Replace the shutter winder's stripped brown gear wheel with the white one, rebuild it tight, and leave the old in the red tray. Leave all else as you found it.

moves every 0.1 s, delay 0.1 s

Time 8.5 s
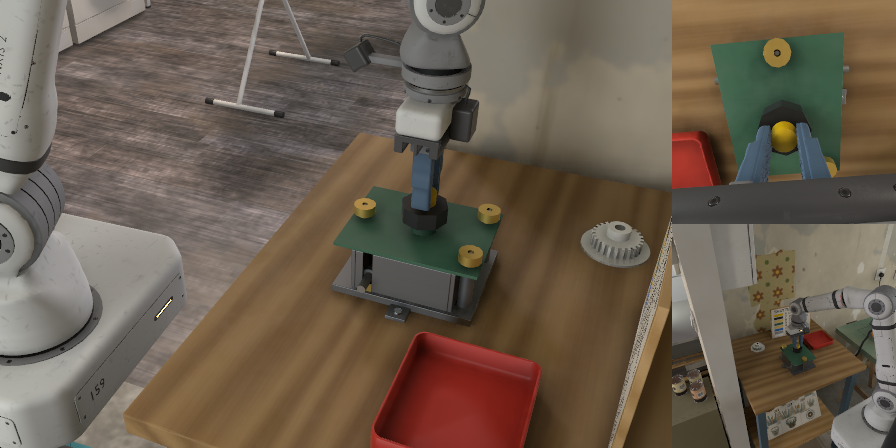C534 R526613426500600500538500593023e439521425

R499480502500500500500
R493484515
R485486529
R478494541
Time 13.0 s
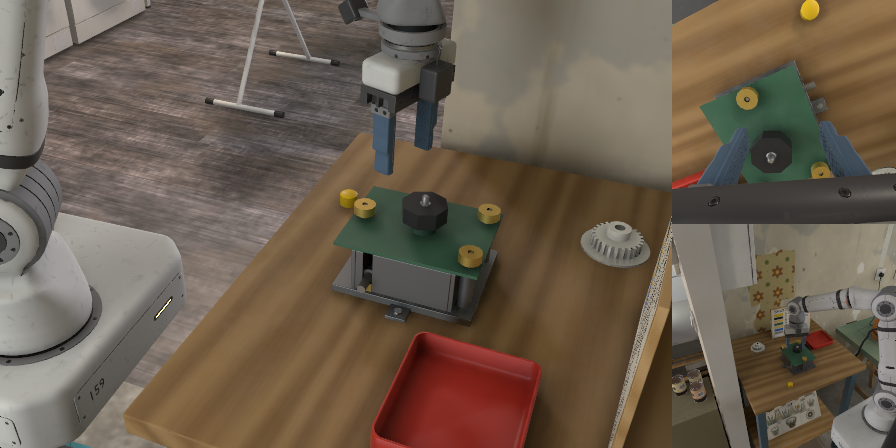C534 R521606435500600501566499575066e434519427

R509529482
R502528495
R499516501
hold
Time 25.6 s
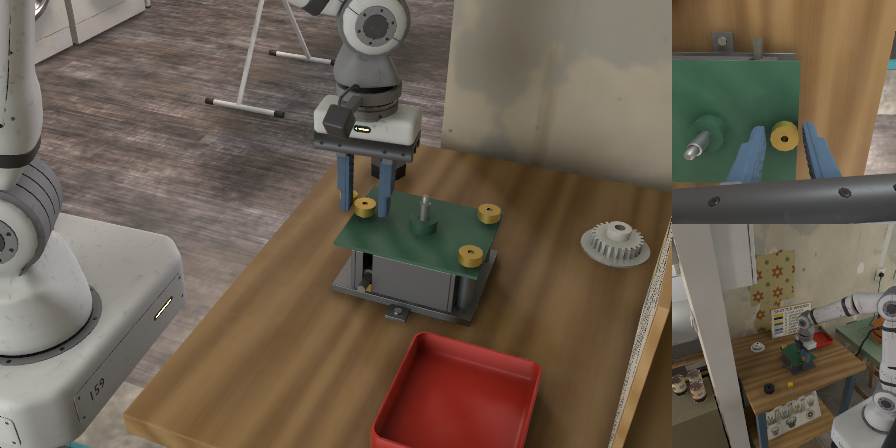C534 R509621433500600500408500538034e428518426

R499500500500558500500
R500500500500558500500
R500500500500558500500
R500500500500559500500
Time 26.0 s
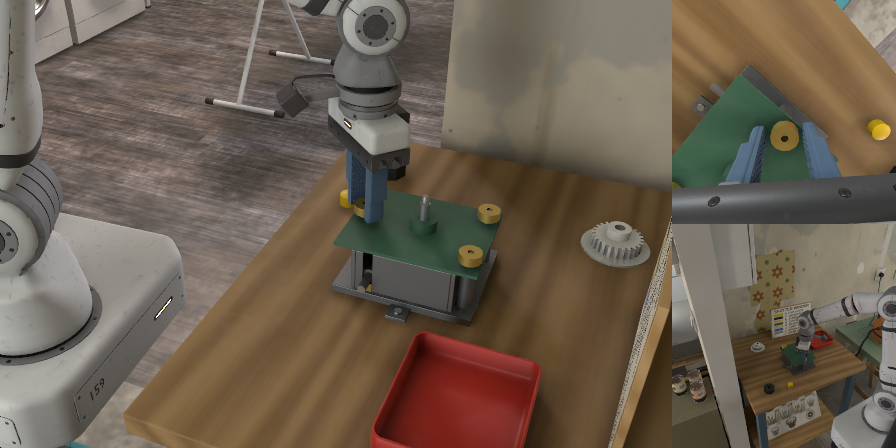C534 R509621433500600500467500594034e428518426

R499500500500559500500
R500500500500558500500
R500500500500558500500
R500500500500558500500
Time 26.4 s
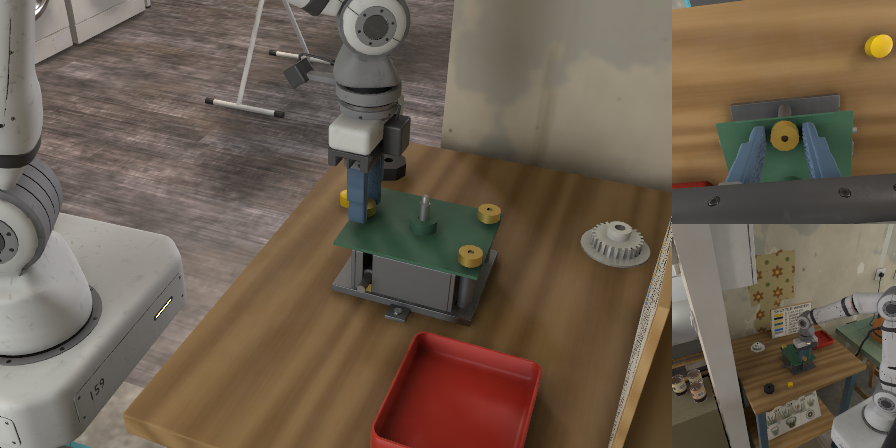C534 R509621433500600500549500587034e428518426

R499500500500559500500
R500500500500559500500
R500500500500558500500
R500500500500558500500
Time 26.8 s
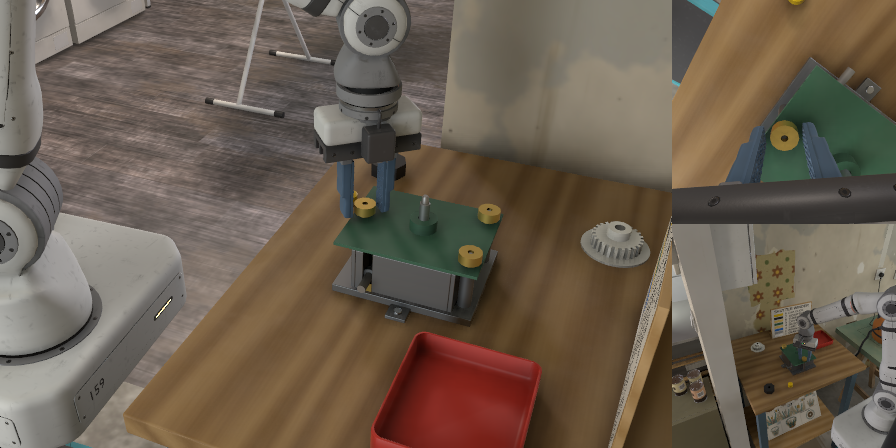C534 R509621433500600500598500521034e428518426

R500500500500558500500
R500500500500558500500
R500500500500559500500
R500500500500548500500
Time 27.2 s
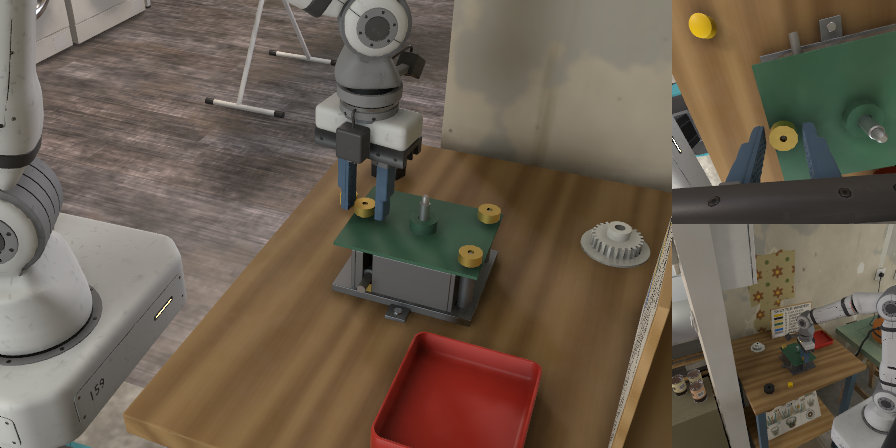C534 R509621433500600500581501441034e428518426

R500500500500526500500
hold
hold
R500499500499499500466
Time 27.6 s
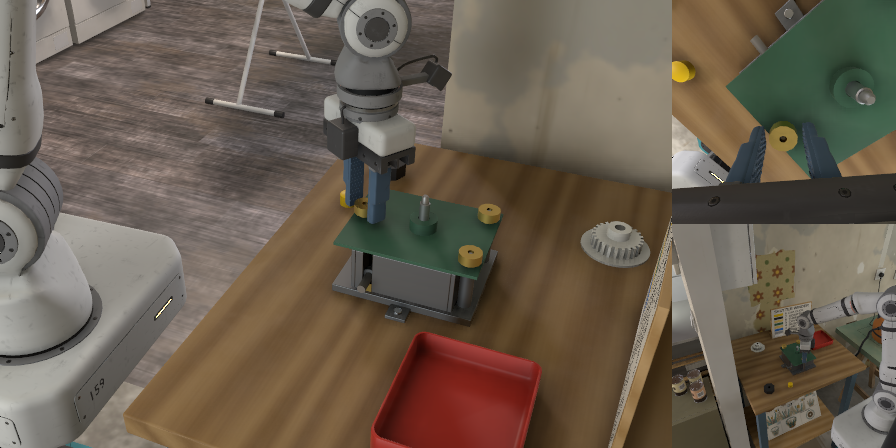C534 R509621433500600501557501418034e428518426

hold
R500500501500500500500
R500500500
R500500500500498500500
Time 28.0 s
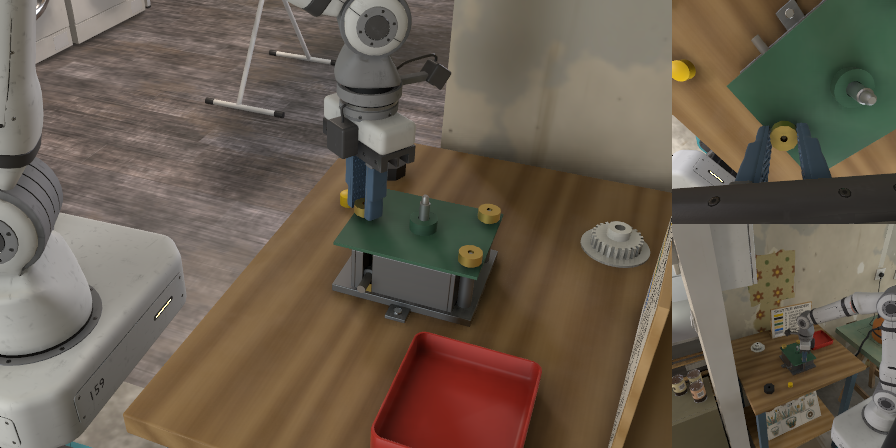C534 R509621433500600500557500418023e428518426

R500500500500479500500
R500500500501456500500
R500500500501444500500
R500500500501442500500
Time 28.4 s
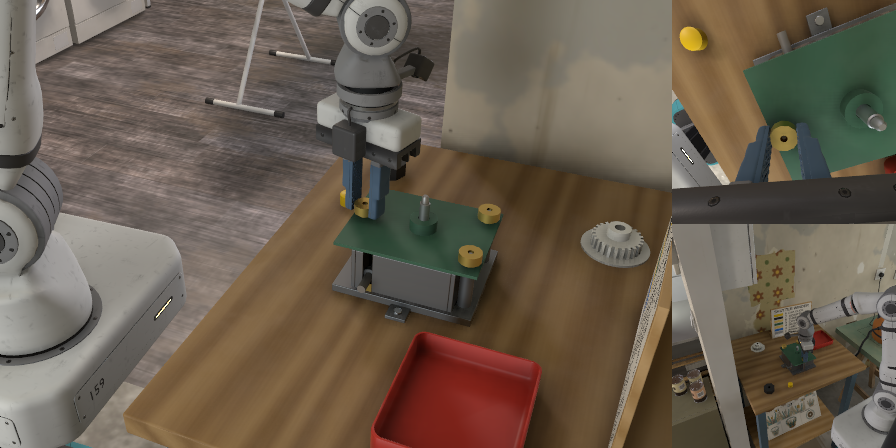C534 R509621433500600500585500447023e428518426

R500500500501442500500
R500499500501442500500
R500499500500442500500
R500499500500441500500
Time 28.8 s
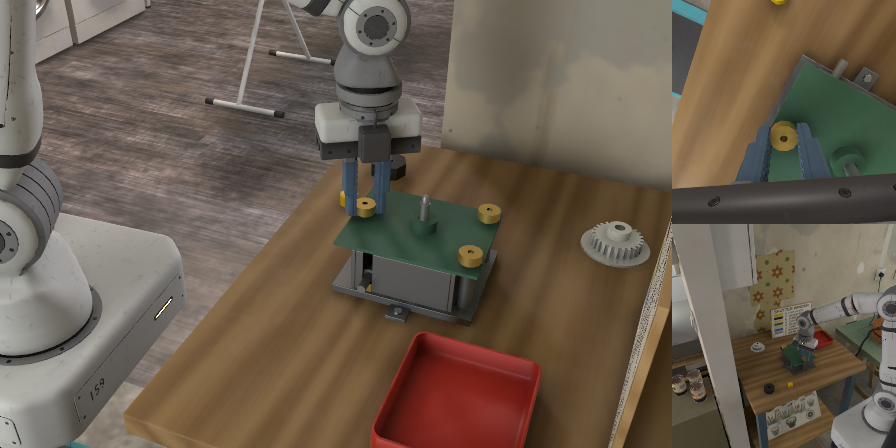C534 R509621433500600500596500528023e428518426

R500499500500441500500
R500499500500442500500
R500499499500442500500
R500499499500441500500
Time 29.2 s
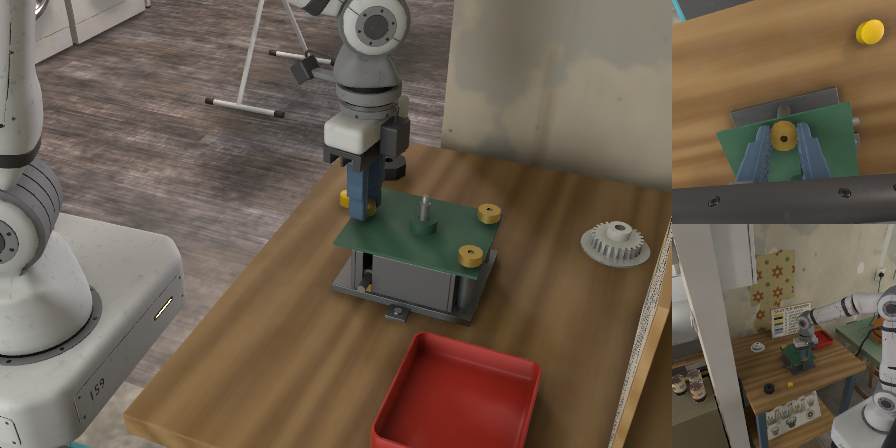C534 R509621433500600500543500590023e428518426

R500499499500441500500
R500499499500442501500
R500499499500442501500
R500499499500442500500
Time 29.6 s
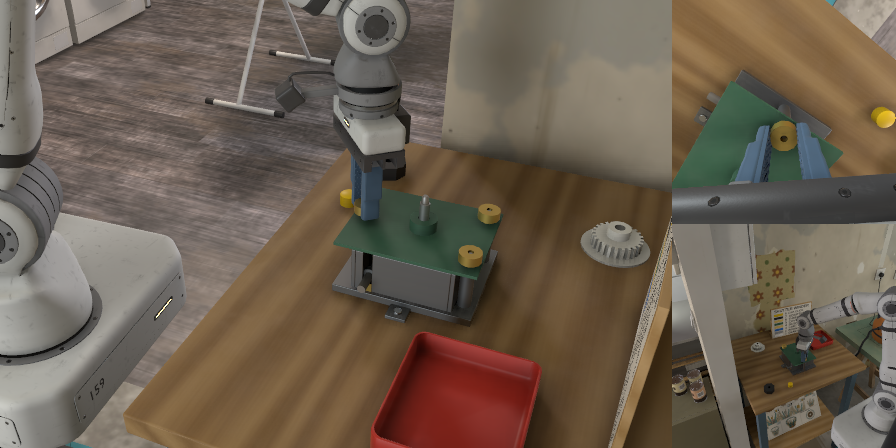C534 R509621433500600500451500587023e428518426

R500499499500441500500
R500499499500441500500
R500499500500442500500
R500498500500442500500
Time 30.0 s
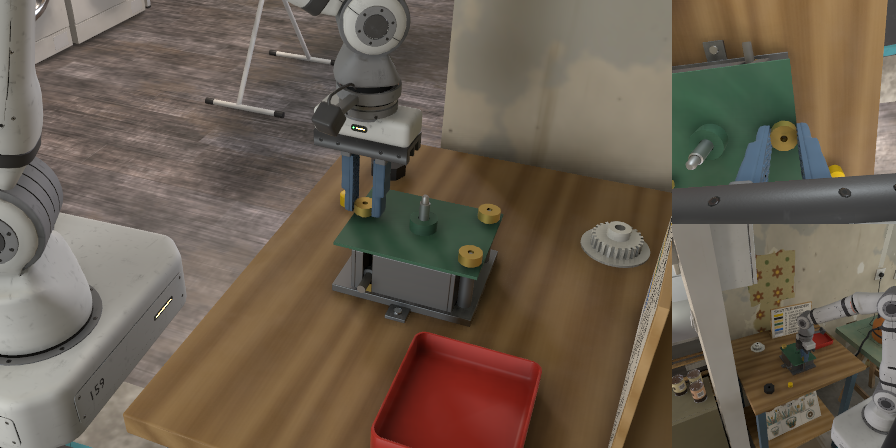C534 R509621433500600500405500531023e428518426

R500498500500441500500
R500498500500441500500
R500498500500442501500
R500498500500442501500
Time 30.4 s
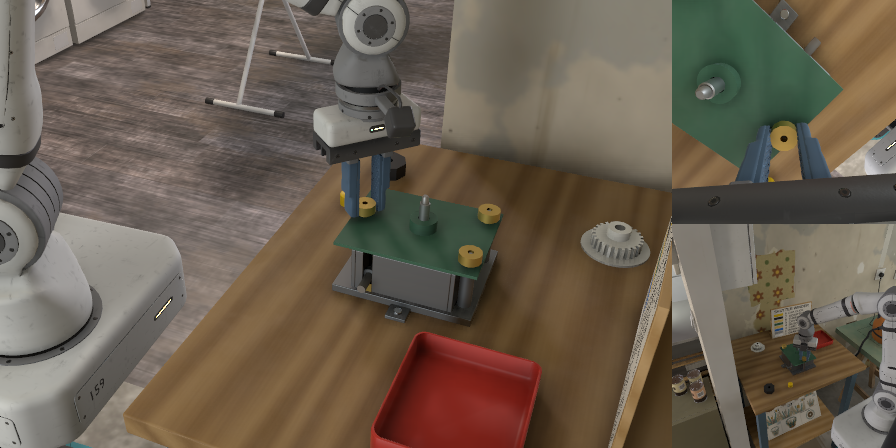C534 R509621433500600500414500449023e428518426

R500498500500441500500
R500498500500444500500
R500498500500463500500
R500498500500485500500
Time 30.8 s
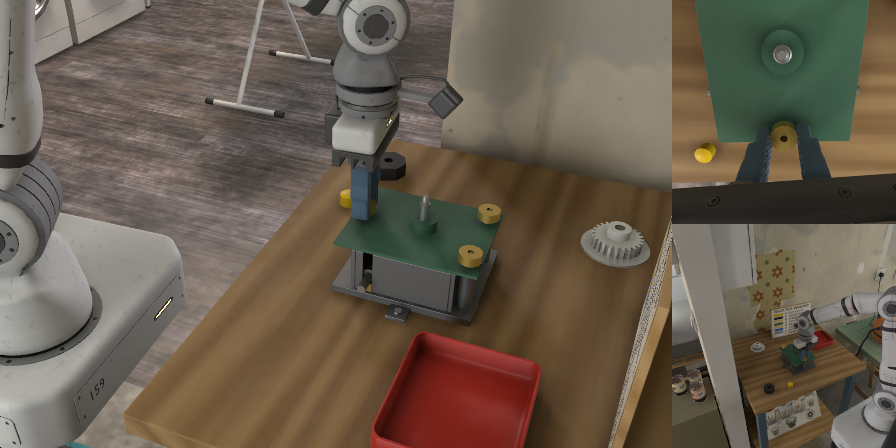C534 R509621433500600500476500403023e428518426

hold
hold
R500500500
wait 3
R500500500500500500511
hold
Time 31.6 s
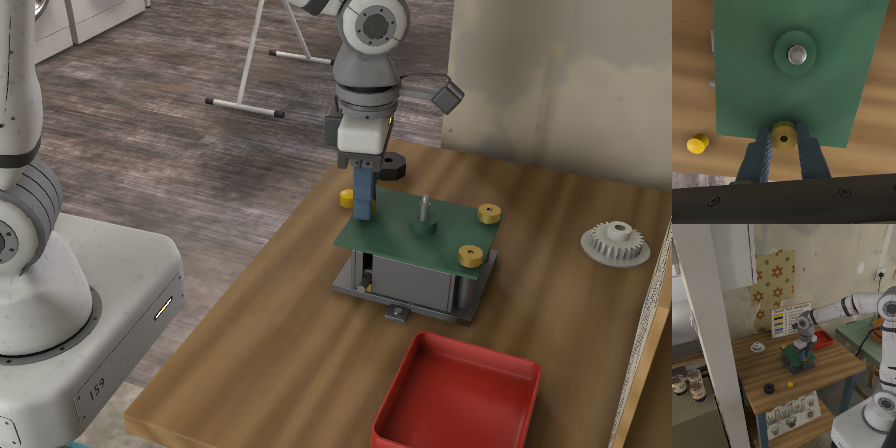C534 R509621433500600500482500402023e428518426

hold
hold
hold
R500499500500517500500
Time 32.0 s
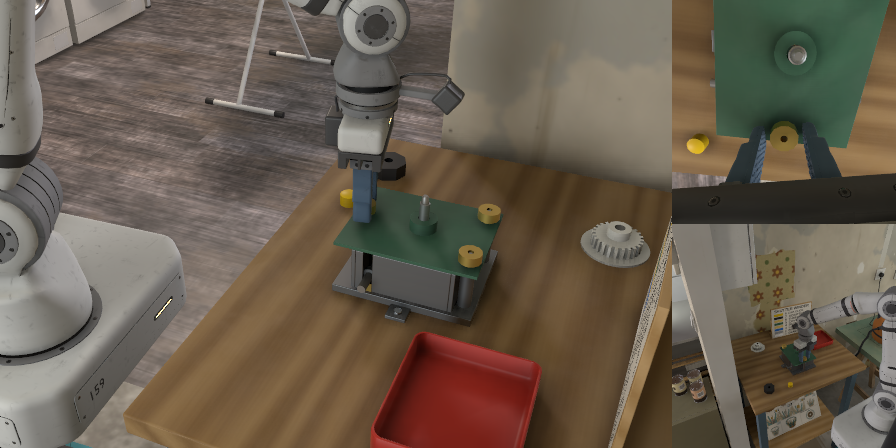C534 R509621433500600500482500402034e428518426

R500498500500540500500
R500498500500554500500
R500500500500557500500
R500500500500558500500
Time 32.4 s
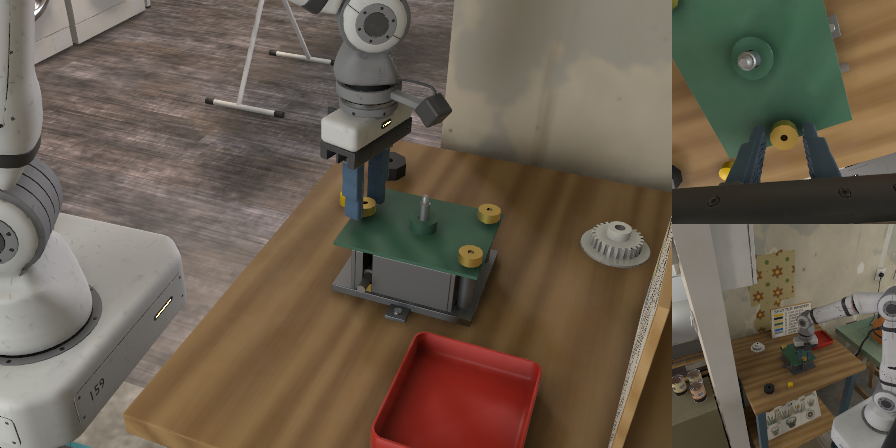C534 R509620433500600500431500427034e428518426

R500500500500559500500
R500500499500559500500
R500500499500558500500
R500500500500558500500
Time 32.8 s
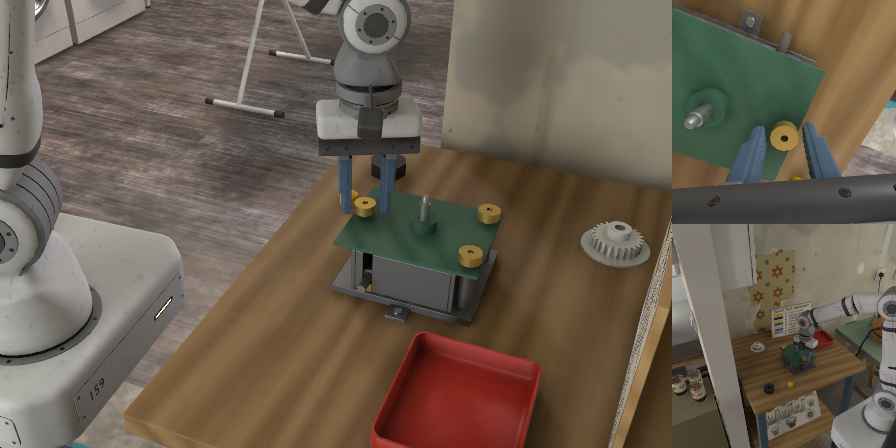C534 R509620433500600500400500503034e428518426

R500500500500558500500
R500500500500558500500
R500500500500559500500
R499500500500559500500
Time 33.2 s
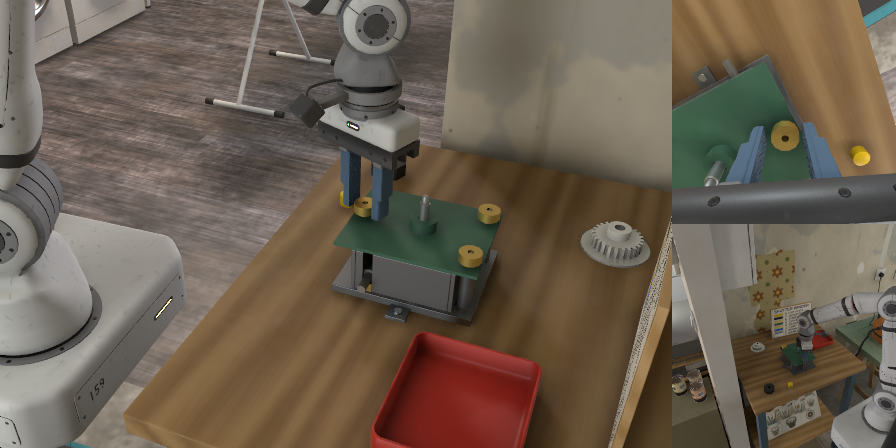C534 R509620433500600500436500577034e428518426

R499500500500558500500
R500500500500558500500
R500500500500558500500
R500500500500558501500
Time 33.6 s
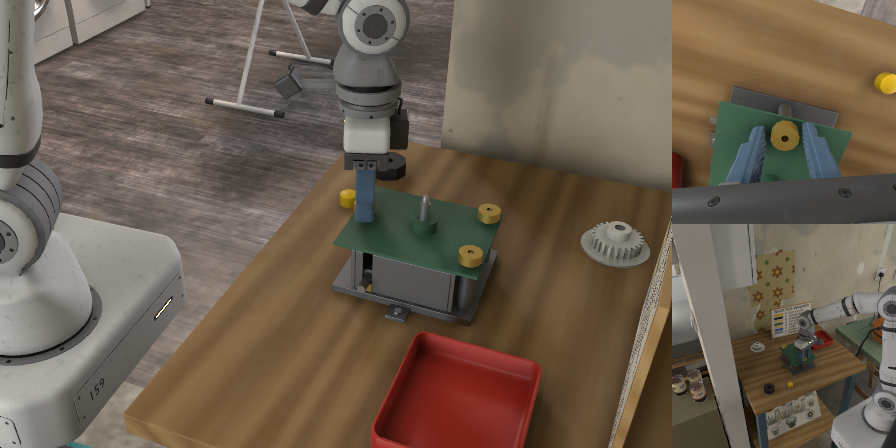C534 R509620433500600500515500599034e428518426

R499500500500559500500
R500500500500559500500
R500500500500558500500
R500500500500558500500
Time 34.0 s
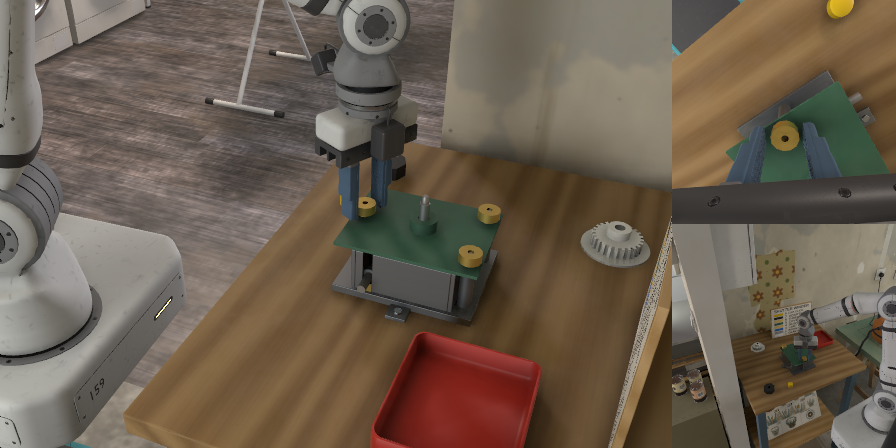C534 R509620433500600500584500554034e428518426

R500500500500558500500
R500500501500558500500
R500500500500559500500
R500500500500559500500
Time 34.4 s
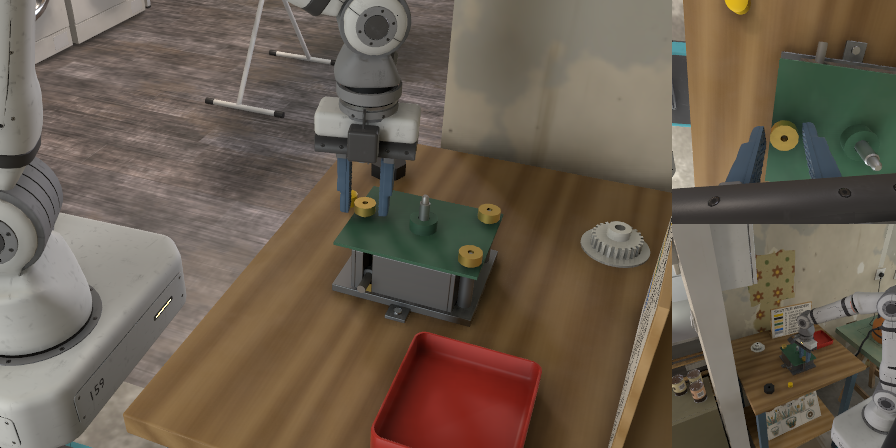C534 R509621433500600500593500463034e428518426

R500500500499558500500
R500500500499541500500
R500500500500518500500
hold
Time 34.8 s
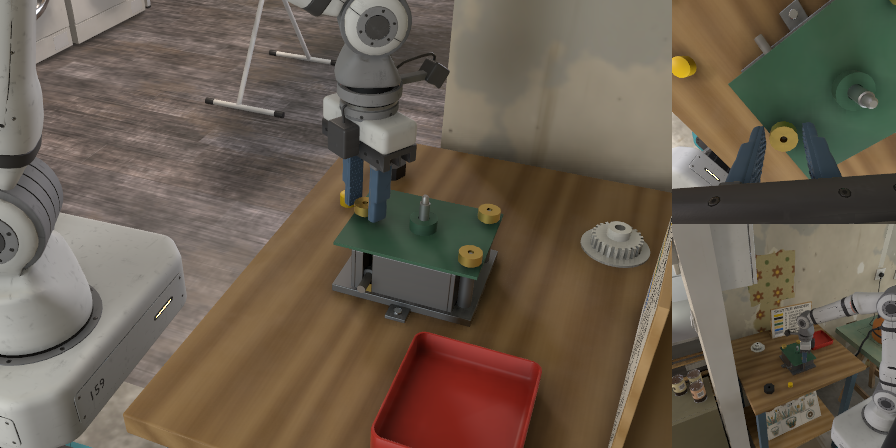C534 R509621433500600500557500418034e428518426

hold
R500500501500500500466
hold
hold
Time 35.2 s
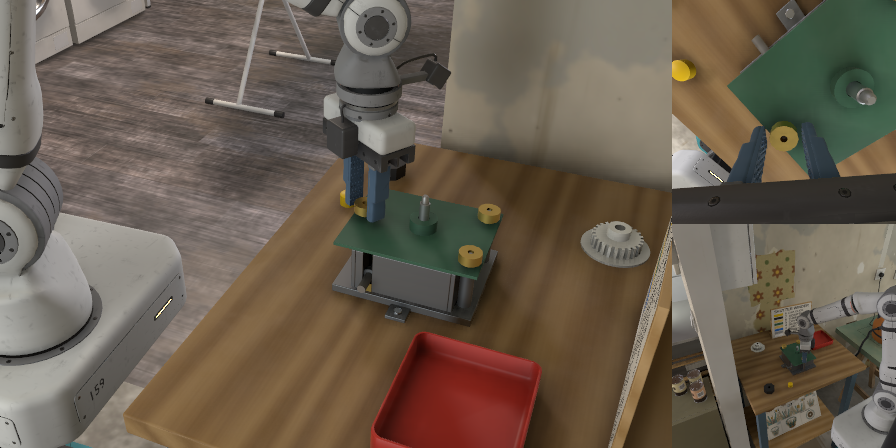C534 R509621433500600500557500418028e428518426

hold
hold
R500499500500483500500
R500499500500460500500
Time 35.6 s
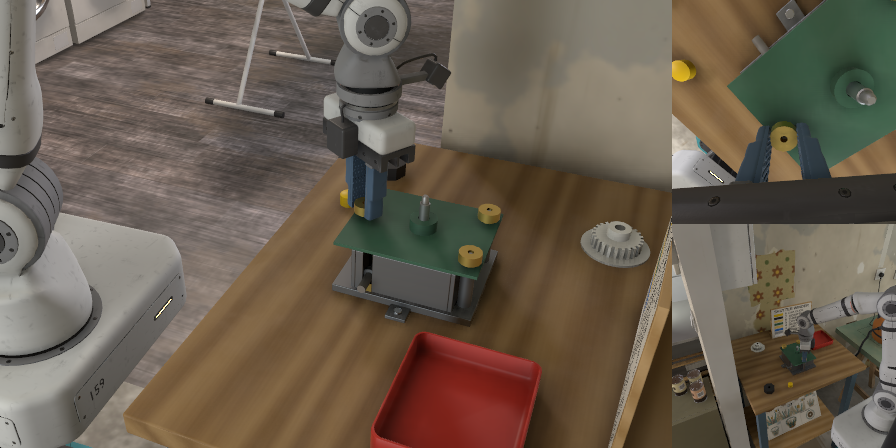C534 R509621433500600500559500419023e428518426

R500499500500446500500
R500499500500443500500
R500499500500442500500
R500499500500441500500
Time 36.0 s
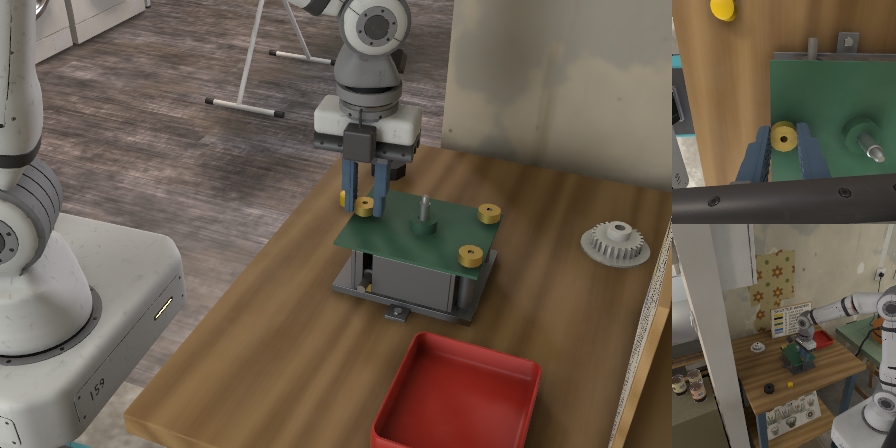C534 R509621433500600500598500482023e428518426

R500499500500441500500
R500499500501442500500
R500499500501442500500
R500499500500442500500
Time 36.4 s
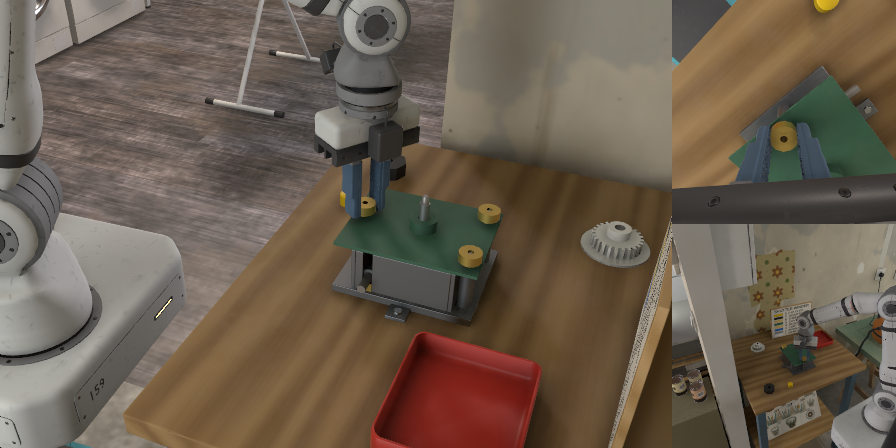C534 R509621433500600500579500562023e428518426

R500499500500441500500
R500499500500441500500
R500498500500442500500
R500498500500442500500
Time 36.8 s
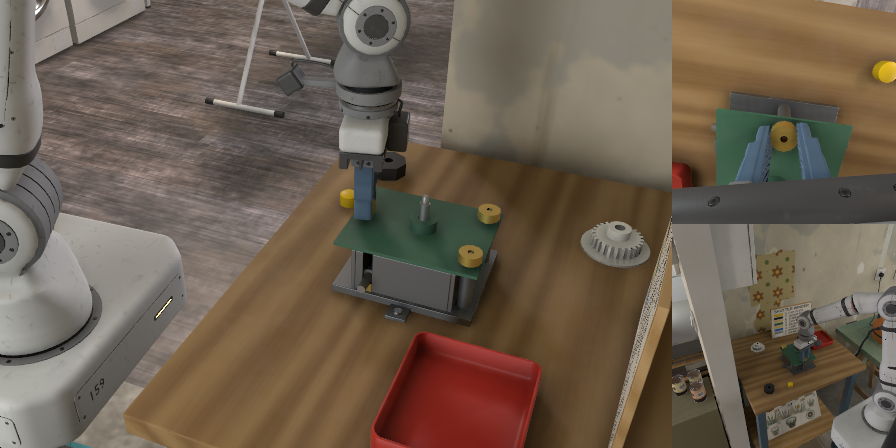C534 R509621433500600500505500600023e428518426

R500498500500441500500
R500498500500441500500
R500498500500442500500
R500498500500442500500
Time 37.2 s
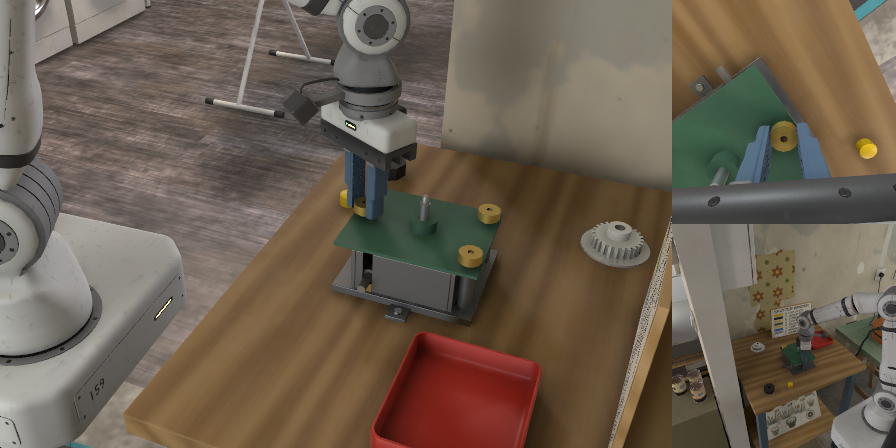C534 R509621433500600500429500570023e428518426

R500498500500442500500
R500498500500441500500
R500498500500441500500
R500498500500442500500
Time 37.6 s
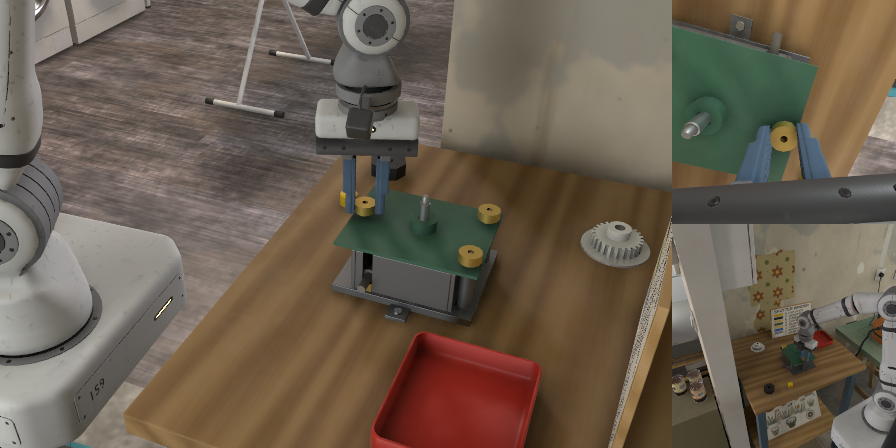C534 R509620433500600500400500493023e428518426

R500498500500442500500
R500498500500442500500
R500497500500441500500
R500497500500442500500
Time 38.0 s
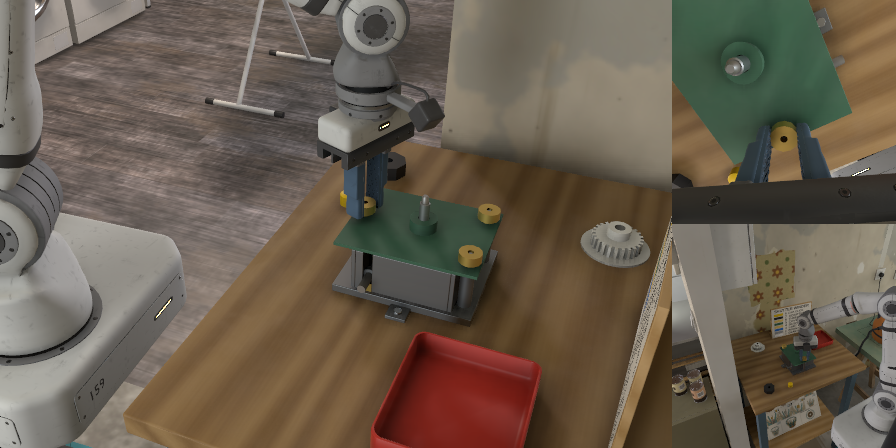C534 R509620433500600500438500421023e428518426

R500497500500458500500
R500497500500481500500
hold
hold
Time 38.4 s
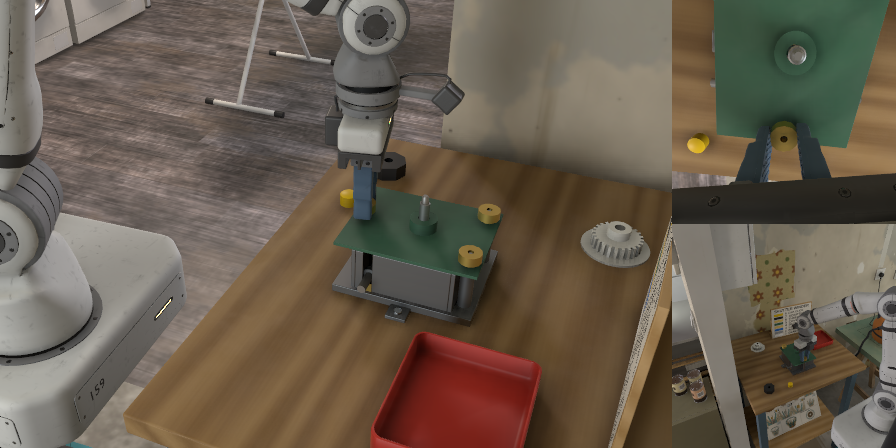C534 R509620433500600500482500402023e428518426

R500500500
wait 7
R500500500500500500511
hold
hold
hold
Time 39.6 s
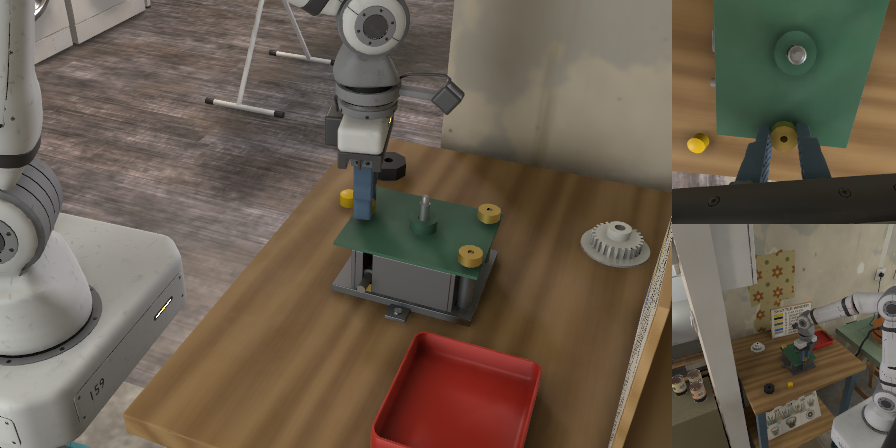C534 R509620433500600500482500402028e428518426

R500500500500502500500
R500499500500520500500
R500498500500544500500
R500498500500558500500
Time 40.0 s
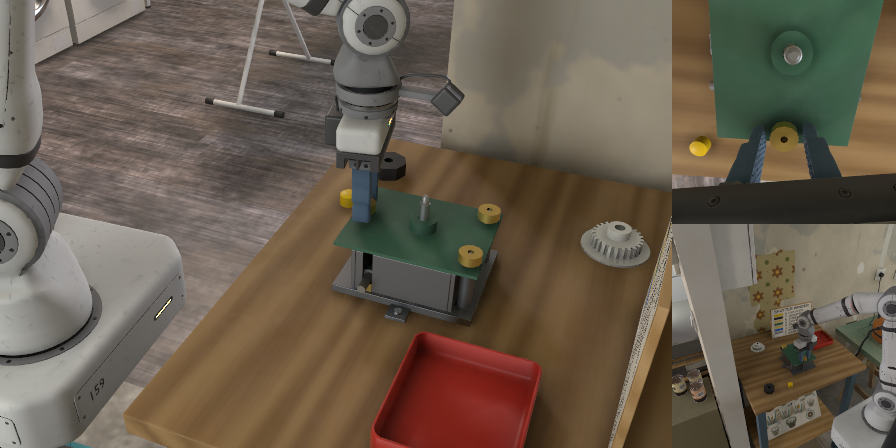C534 R509620433500600500472500404034e428518426

R500499500500561501500
R500500500500562501500
R500500500500562500500
R500500500499562500500
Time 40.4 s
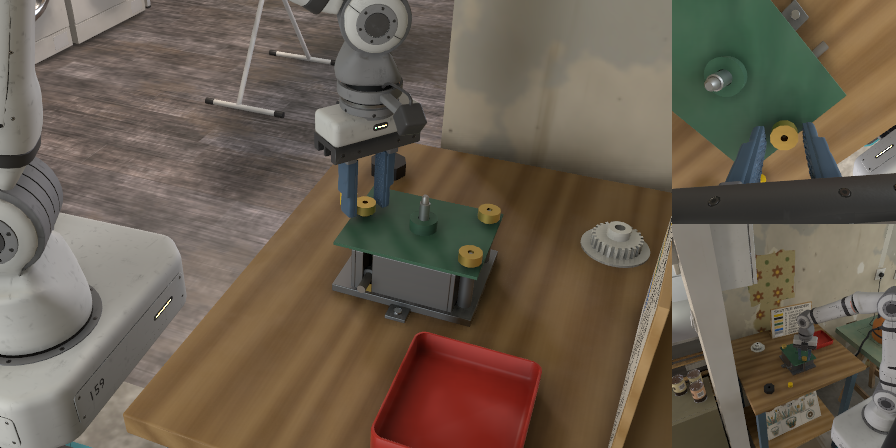C534 R509620433500600500409500459034e428518426

R500500500499562500500
R500501500500562500500
R500500499500562500500
R499500499500562500500
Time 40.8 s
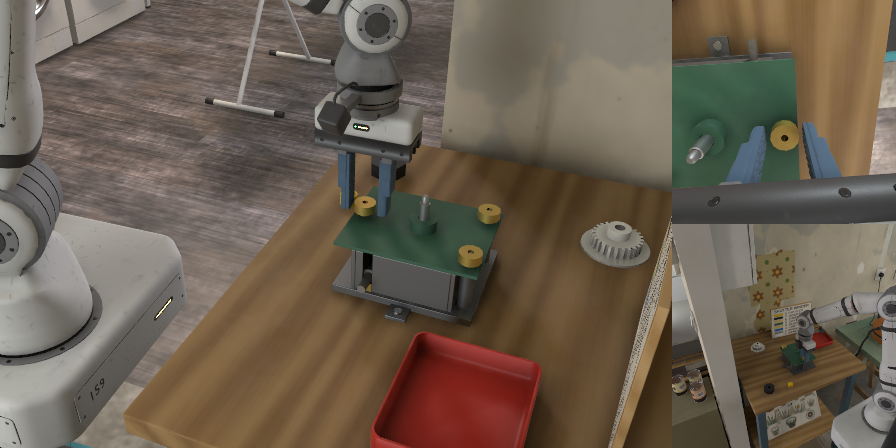C534 R509620433500600500411500546034e428518426

R500500500500562500500
R500500500500562500500
R500500500500560500500
R500500500500542500500
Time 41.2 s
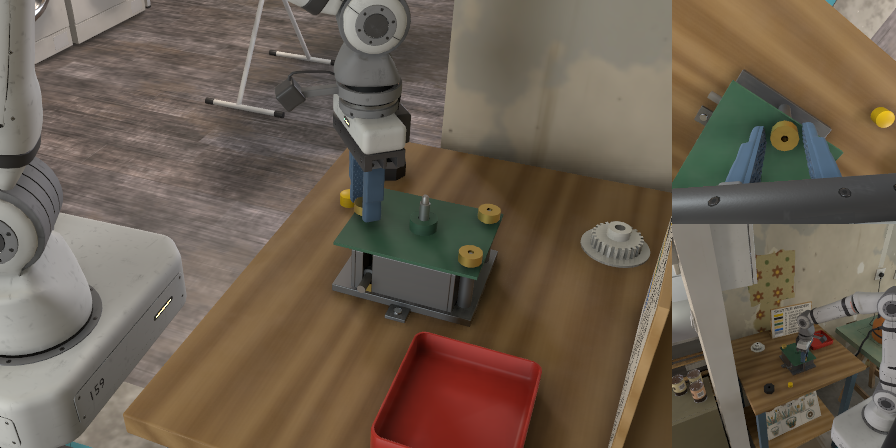C534 R509620433500600500480500598034e428518426

R499500500500518500500
hold
R500500500500500500500
hold
